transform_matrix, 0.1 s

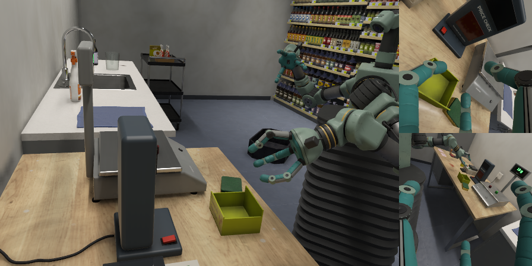R 408 -111 330, -19 96 -19, 98 18 -7, 142, tips 0 -82 147, 71 41 147, -71 41 147. L 246 713 194, 76 45 -47, 39 26 88, 66, tips 0 41 147, 35 -20 147, -35 -20 147. Camera 64 1412 513, 42 -84 -34, -88 -48 8
right matrix: 0.031 0.982 -0.186 0.408 0.203 0.176 0.963 -0.111 0.979 -0.067 -0.194 0.330; gripper: 0.142; thumb: 0.000 -0.082 0.147; index: 0.071 0.041 0.147; middle: -0.071 0.041 0.147
left matrix: -0.516 0.390 0.762 0.246 0.856 0.259 0.448 0.713 -0.022 0.884 -0.467 0.194; gripper: 0.066; thumb: 0.000 0.041 0.147; index: 0.035 -0.020 0.147; middle: -0.035 -0.020 0.147

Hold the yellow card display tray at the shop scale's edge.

right matrix: 0.030 0.982 -0.186 0.408 0.202 0.176 0.964 -0.111 0.979 -0.066 -0.193 0.330
left matrix: -0.630 0.344 0.696 0.247 0.765 0.428 0.481 0.721 -0.133 0.836 -0.533 0.170; index: 0.036 -0.020 0.147; middle: -0.036 -0.020 0.147
